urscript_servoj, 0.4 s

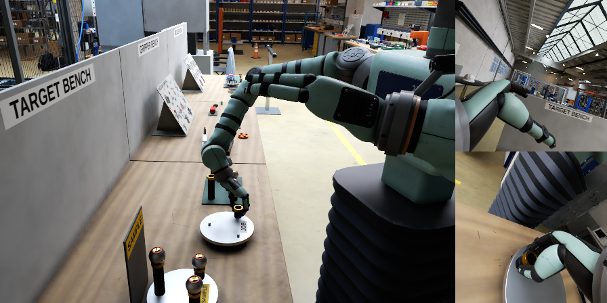R joints 61 60 -106 79 -58 63 39, 347 -297 53, -1 0 -100, -55 84 0, 17, tips 14 22 104, 21 52 105, 4 52 105. L joints 28 65 1 110 114 -39 53, 482 239 569, 19 -95 -23, -92 -10 -38, 81, tips 13 10 103, 18 -89 104, 3 -89 105. Torso joints 457. Base. Camera 677 619 672, -28 -88 -39, -96 29 2
servoj([1.0682, 1.0391, -1.8488, 1.3703, -1.0084, 1.0944, 0.6768]) # right
rq_move(202) # right
set_thumb([0.014, 0.022, 0.104]) # right
set_index([0.021, 0.052, 0.105]) # right
set_middle([0.004, 0.052, 0.105]) # right
servoj([0.4894, 1.1299, 0.0180, 1.9233, 1.9906, -0.6844, 0.9249]) # left
rq_move(0) # left
set_thumb([0.013, 0.010, 0.103]) # left
set_index([0.018, -0.089, 0.104]) # left
set_middle([0.003, -0.089, 0.105]) # left
set_torso([0.457])
set_base([0.000, 0.000, 0.0000])

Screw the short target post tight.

servoj([0.9383, 1.2372, -1.7937, 1.6502, -0.6680, 0.3730, 1.3890]) # right
rq_move(249) # right
set_thumb([0.015, 0.050, 0.092]) # right
set_index([0.018, 0.038, 0.100]) # right
set_middle([0.004, 0.037, 0.097]) # right
servoj([0.4915, 1.1257, 0.0152, 1.9178, 1.9916, -0.6866, 0.9201]) # left
set_base([0.000, 0.000, 0.0004])
